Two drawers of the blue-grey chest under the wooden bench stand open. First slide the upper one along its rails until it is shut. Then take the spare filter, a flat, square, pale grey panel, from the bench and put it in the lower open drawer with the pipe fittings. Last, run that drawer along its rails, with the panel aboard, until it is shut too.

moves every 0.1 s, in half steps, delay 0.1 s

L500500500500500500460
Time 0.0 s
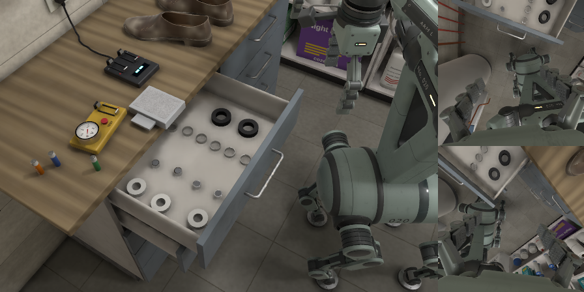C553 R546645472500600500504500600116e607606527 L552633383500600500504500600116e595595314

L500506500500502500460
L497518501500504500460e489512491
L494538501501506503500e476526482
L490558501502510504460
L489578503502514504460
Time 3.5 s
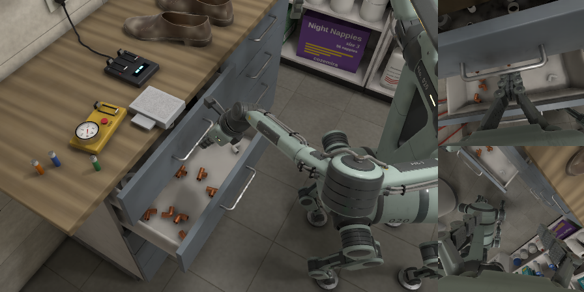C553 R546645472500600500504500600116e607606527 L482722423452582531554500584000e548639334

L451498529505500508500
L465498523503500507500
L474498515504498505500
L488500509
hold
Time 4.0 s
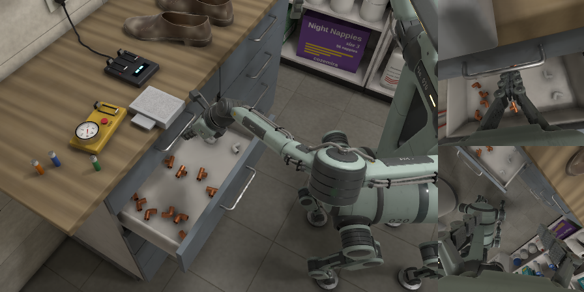C553 R546645472500600500504500600116e607606527 L473722428448579533554500584000e545643340

L500502500
hold
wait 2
L506492494498500499540
L512478489498502496540
L520458479495502492540e513468482
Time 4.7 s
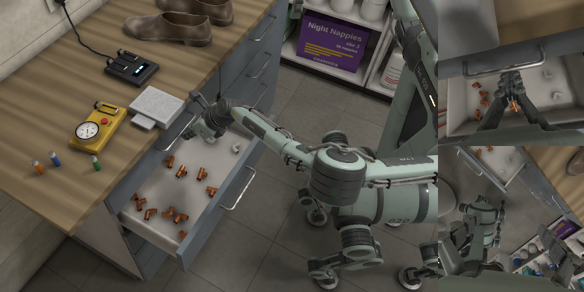C553 R546645472500600500504500600116e607606527 L474720427449580533554500584000e546641338

L527440472491500488540
L525420471489500484540
L517408473487500483540
L504400482488500481540e511460512
L492402490488500481540e504466531
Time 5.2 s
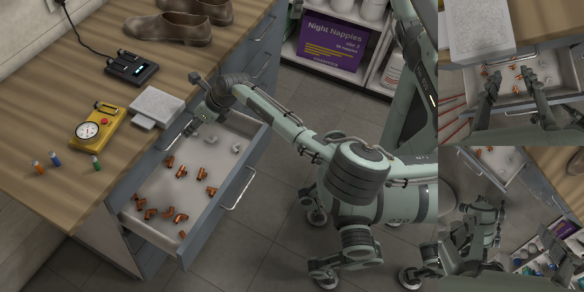C553 R546645472500600500504500600116e607606527 L479697420461589525554500584060e550630336

L478418498488500481540e495480553
L468440502488500481540
L464462506487500480528
L461480506485500479500
L464490506486500482500
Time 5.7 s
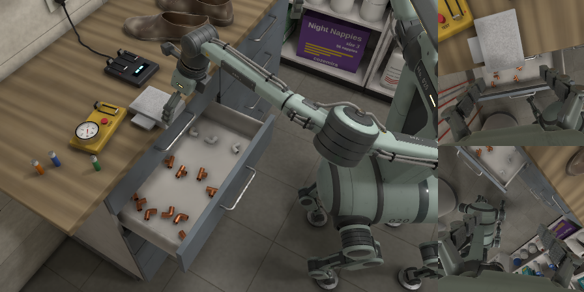C553 R546645472500600500504500600116e607606527 L471682420480597513555499584116e547630357

L471498505488500485500
L483500504494498491500
L492500502497498498500
hold
hold
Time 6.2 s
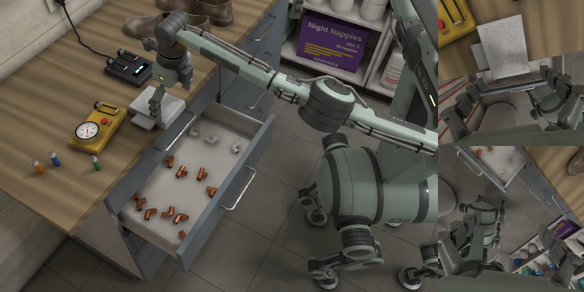C553 R546645472500600500504500600116e607606527 L467682421489599508555500584116e547636375

hold
hold
hold
L498500499
hold
L498500499
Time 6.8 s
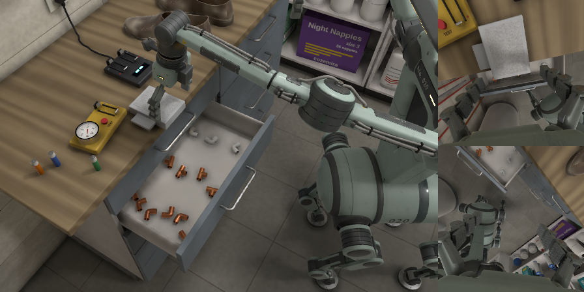C553 R546645472500600500504500600116e607606527 L466682421488599508554500584116e547636375

hold
hold
L499506502
L499514502
L497522501
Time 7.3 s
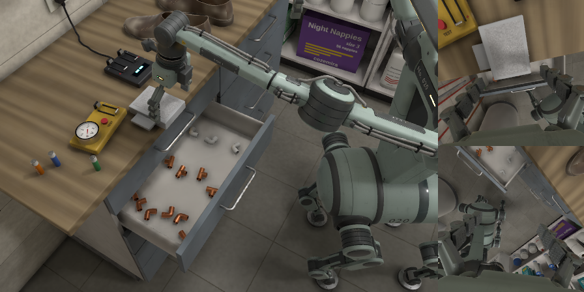C553 R546645472500600500504500600116e607606527 L466683421488599508554500584116e546637375

L498528499
L497524501
L497516501
L500508500
hold
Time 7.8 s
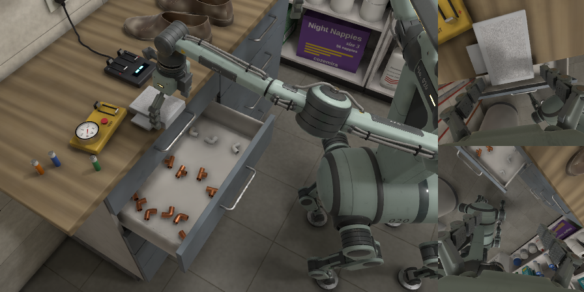C553 R546645472500600500504500600116e607606527 L466688422488599508554500584116e545639373

hold
L500498500500500500460
L500500500500500500460
L500500500500500500460
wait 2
L500500500500500500460
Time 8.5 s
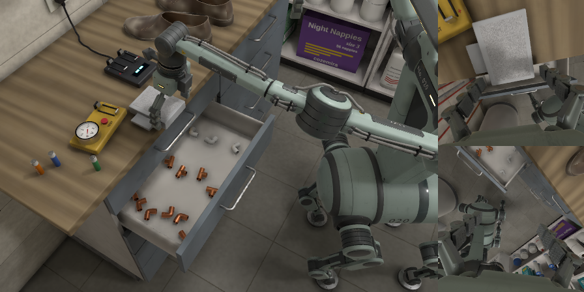C553 R546645472500600500504500600116e607606527 L466688421488599508554500584106e545639373

L500500500500500500460
L499500502500500500490
L499500502500500500490
L500490500500500500490
L502480497
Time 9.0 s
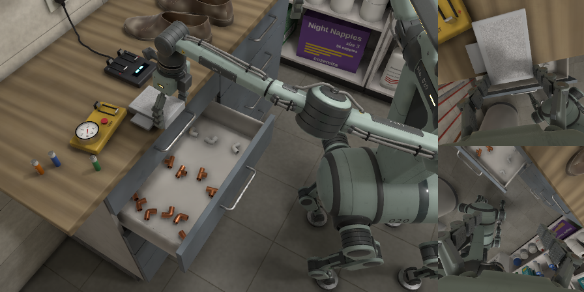C553 R546645472500600500504500600116e607606527 L466688422488599508554500584091e546639374

L512474489500498500500
L525474475500496500500e503462443
L538486458500492500500e508456408
L552500443501490498500e513462385
L563506433501488498500e520466381
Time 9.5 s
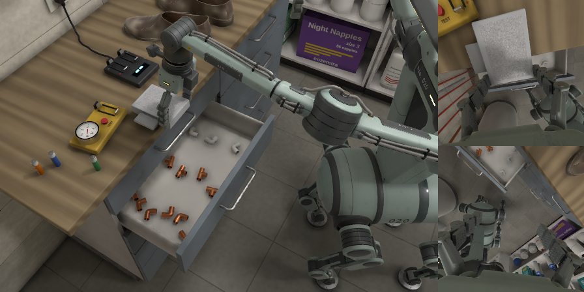C553 R546645472500600500504500600116e607606528 L472683415487599506550501586091e547630355

L564506431501488498500e528472390
L558506437501490498500e528480409
L550506446499490497500
L535504463499492497500
L518502478
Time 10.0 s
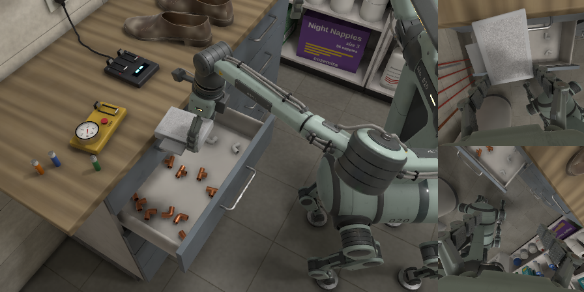C553 R546645472500600500504500600116e607606528 L488685398487599506541500591091e555624331

L508502491
hold
hold
hold
hold
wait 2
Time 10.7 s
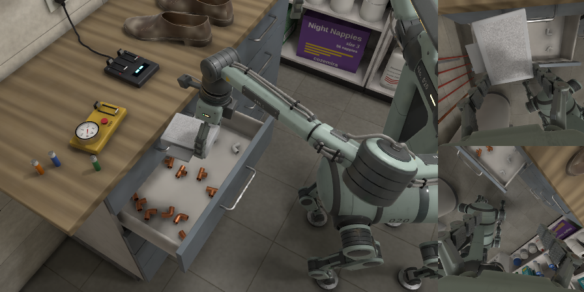C553 R546645472500600500504500600116e607606528 L489685396487599506540500592091e555624330

hold
L500512500
L498528499499500502500
L498554496497500501500
L496576495496500502500e491522499
L496596495496500502500e488528500
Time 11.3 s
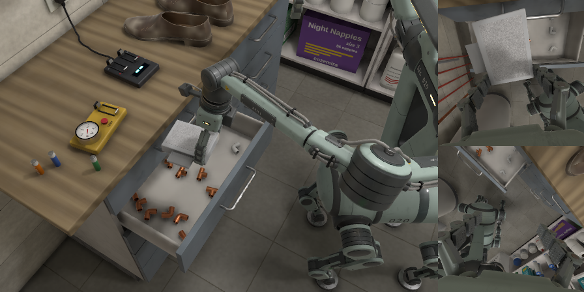C553 R546645472500600500504500600116e607606528 L489697395487599504540502591091e553628330

L496604495496500502500e485534502
L494608494496500502500
L490606496496500502500
L480604506496500502500
L469600516e474548542
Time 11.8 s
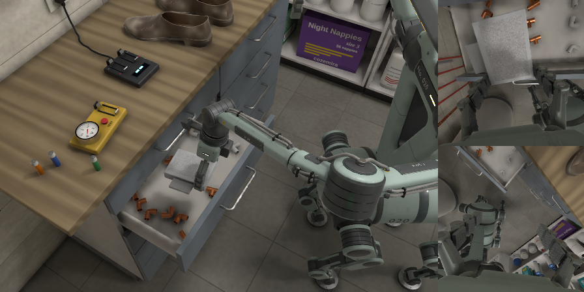C553 R546645472500600500504500600116e607606528 L486727395485599500540506591091e548641333

L459594524498500503500e472552556
L450586530498500503500
L448586531
L450582530498500503500
L465572523
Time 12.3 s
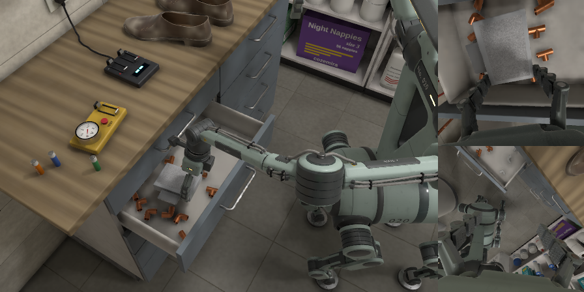C553 R546645472500600500504500600116e607606527 L473752403485599497540509591091e541660351

L480560513e496542540
L490544505e500526523
L496530502
L500522500
L502520501500500500511
